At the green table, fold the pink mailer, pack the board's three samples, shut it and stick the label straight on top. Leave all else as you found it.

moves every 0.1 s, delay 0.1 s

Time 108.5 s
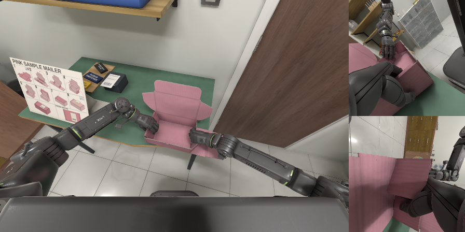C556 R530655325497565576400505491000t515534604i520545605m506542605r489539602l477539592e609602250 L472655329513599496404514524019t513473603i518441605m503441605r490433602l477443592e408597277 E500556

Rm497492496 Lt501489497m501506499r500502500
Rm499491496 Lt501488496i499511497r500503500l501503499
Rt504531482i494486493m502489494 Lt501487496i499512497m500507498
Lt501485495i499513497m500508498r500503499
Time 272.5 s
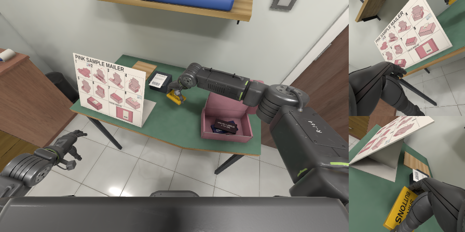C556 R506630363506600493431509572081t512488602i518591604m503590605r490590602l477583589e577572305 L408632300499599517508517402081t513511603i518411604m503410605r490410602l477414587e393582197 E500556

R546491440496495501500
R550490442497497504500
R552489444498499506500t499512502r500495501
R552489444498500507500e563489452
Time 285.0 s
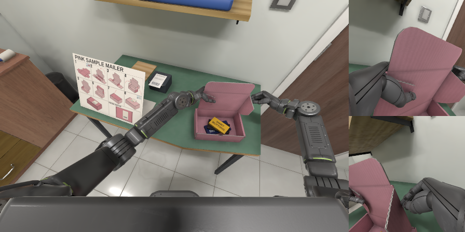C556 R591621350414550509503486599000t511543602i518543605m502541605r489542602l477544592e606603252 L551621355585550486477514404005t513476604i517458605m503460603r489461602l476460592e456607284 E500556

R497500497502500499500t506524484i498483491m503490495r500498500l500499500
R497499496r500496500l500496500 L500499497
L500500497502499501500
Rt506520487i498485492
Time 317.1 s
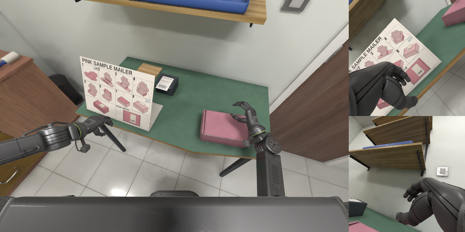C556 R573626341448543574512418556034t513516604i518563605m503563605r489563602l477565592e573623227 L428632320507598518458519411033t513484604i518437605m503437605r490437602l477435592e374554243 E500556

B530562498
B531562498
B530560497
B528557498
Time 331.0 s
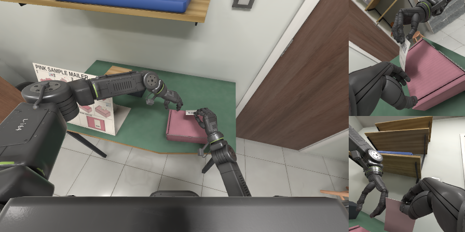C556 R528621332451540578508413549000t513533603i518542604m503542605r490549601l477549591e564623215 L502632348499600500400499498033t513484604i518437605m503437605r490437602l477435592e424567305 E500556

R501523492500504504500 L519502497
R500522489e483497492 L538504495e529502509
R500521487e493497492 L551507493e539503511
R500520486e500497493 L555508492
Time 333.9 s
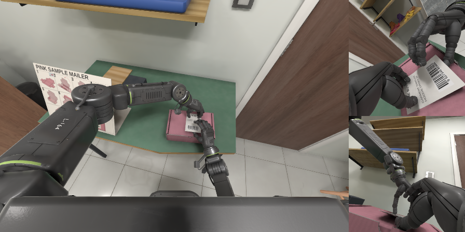C556 R528637325453537580516414548042t511508604i518563605m503563605r490563602l477565591e553621209 L529642344500600500400500498033t513484605i517438605m503438605r490437602l477435592e447573308 E500556

R499498494t504499500 Li500498500
R499495489t502500500
R498494482t500500501 Lm500496501
R499493474t498504501m501500500
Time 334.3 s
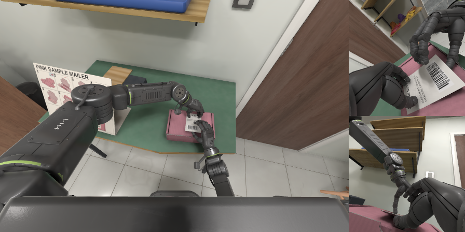C556 R528636323453537580516414549042t515508604i518563605m503563605r490563602l477565591e553621208 L529642344500600500400500497034t513484605i517437605m504438605r490437602l477435592e447574308 E500556

R503492463t498507500e502484467
R511490455t498507500 Lt500501500m500496502
R524486451t499505500
R534484454 L499504498i501500500m500496502
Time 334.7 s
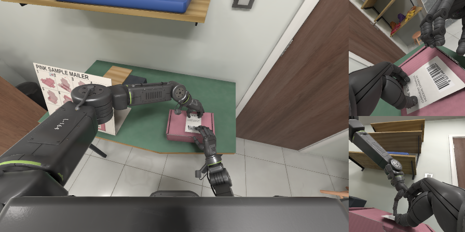C556 R529634314453537580516414549037t513513604i518563605m504563605r490563602l477565591e553616198 L529642344500600500400500497034t513484605i517436605m504438605r490437602l477435592e447574308 E500556

R530486468 L499499498
R519491482 L499493495m499495502
L497493482
L496495469i500501500
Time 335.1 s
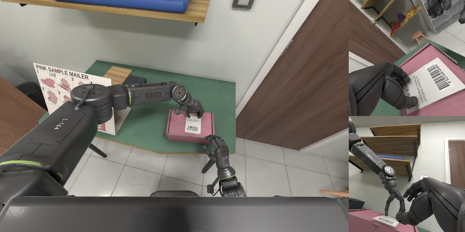C556 R537630302453537580516414549034t513516605i518563605m504563605r490563602l477565591e558609188 L529642343500600500400500497035t513484605i518436605m503436606r490437602l477435592e446573308 E500556

L496503468m500502499e485492501
L497509477t500499500m501504499
R500500499 L498511488m501504499
L499506495m500502499
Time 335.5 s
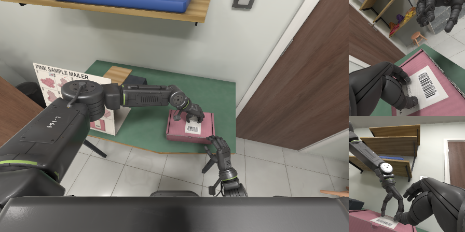C556 R538629301453537580516414549034t513516605i518563605m504563605r490563602l477565591e558609187 L528641335500600500400500497036t513485605i518437605m503435606r490437602l477435592e442571308 E500556

L499499496
L498493493
L497492480t501500500
L496494468
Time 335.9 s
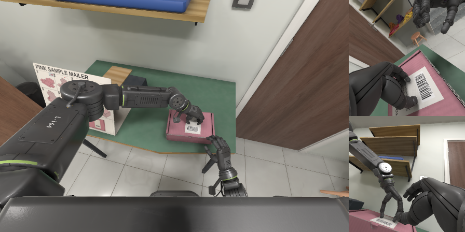C556 R538630301453537580516414549034t513516605i518563605m504563605r490563602l477565591e558609187 L528642334500600500400500497034t512484605i518437605m503437605r490437602l477435592e441570308 E500556

L497503468
L497510477
L499511489e501503499
L499506496
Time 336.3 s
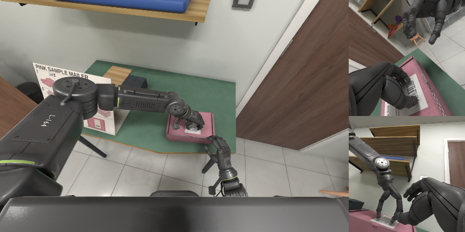C556 R538629301453537580516414549034t513516605i518563605m504563605r490563602l477565591e558609187 L527642325500600500400500497034t513484605i518437605m503437605r490437602l477435592e438568309 E500556

L498493498
L495483499
L484473503
L470469508
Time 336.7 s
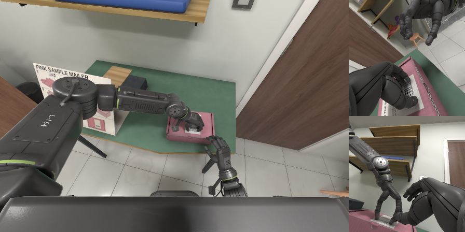C556 R538630301453537580516414549034t513516605i518563605m504563605r490563602l477565591e558609187 L526641324500600500400500497034t513484605i518437605m503437605r490437602l477435592e437568308 E500556

L453470512
L441471515e450482487
L434472516e446482482
L436473516
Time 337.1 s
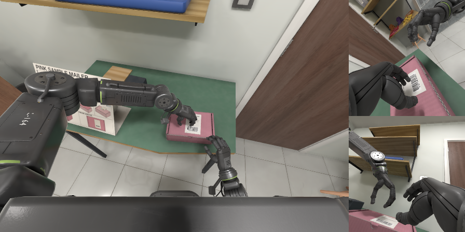C556 R538630301453537580516414549034t513516605i518563605m504563605r490563602l477565591e558609187 L514632328500600500400500497034t513484605i518437605m503437605r490437602l477435592e426562307 E500556

L452481512
hold
L489496502
hold
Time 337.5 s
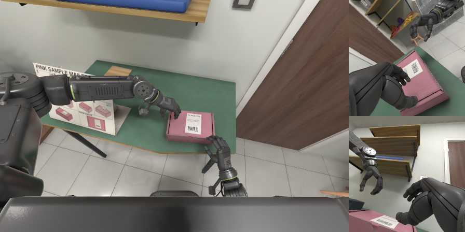C556 R538630301453537580516414549034t513516605i518563605m504563605r490563602l477565591e558609187 L498625332500600500400500497034t513484605i518437605m503437605r490437602l477435592e413558301 E500556

hold
hold
hold
hold
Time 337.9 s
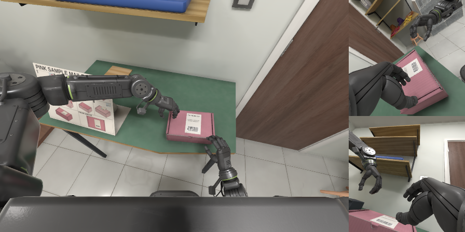C556 R538630301453537580516414549034t513516605i518563605m504563605r490563602l477565591e558609187 L497625332500600500400500497034t513484605i518437605m503437605r490437602l477435592e412558301 E500556

hold
hold
hold
hold
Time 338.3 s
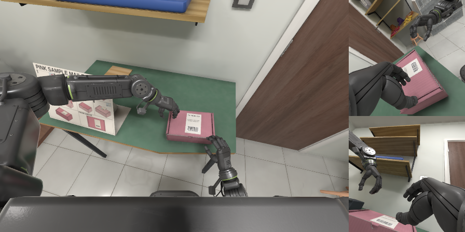C556 R538630301453537580516414549034t513516605i518563605m504563605r490563602l477565591e558609187 L497625332500600500400500497034t513484605i518437605m503437605r490437602l477435592e412558301 E500556

hold
hold
hold
hold
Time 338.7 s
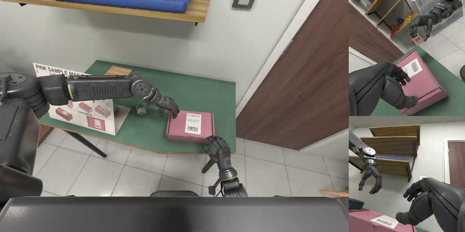C556 R538630301453537580516414549034t513516605i518563605m504563605r490563602l477565591e558609187 L497625332500600500400500497034t513484605i518437605m503437605r490437602l477435592e412558301 E500556

done
